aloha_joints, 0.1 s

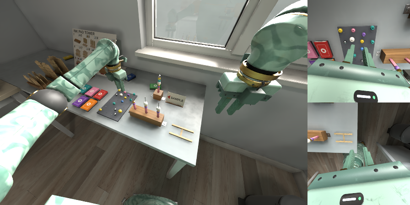R joints 136 47 -108 121 -100 102 -142, 440 -188 212, 0 1 -100, 0 -100 -1, 26. L joints 81 30 -50 71 112 -136 50, 633 265 88, 0 -1 -100, -49 -87 1, 26. Torso joints 204. Base. Camera 206 11 475, 66 9 -74, 14 -99 0
[1.411, 0.525, -0.867, 1.231, 1.957, -2.378, 0.877, 0.23, 2.381, 0.813, -1.881, 2.108, -1.742, 1.774, -2.474, 0.24, 0.204, 0.000, 0.000, 0.000]

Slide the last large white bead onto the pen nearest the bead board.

[1.353, 0.493, -0.803, 1.128, 1.785, -2.285, 0.623, 0.23, 2.381, 0.813, -1.881, 2.108, -1.742, 1.774, -2.474, 0.24, 0.204, 0.000, 0.000, 0.000]
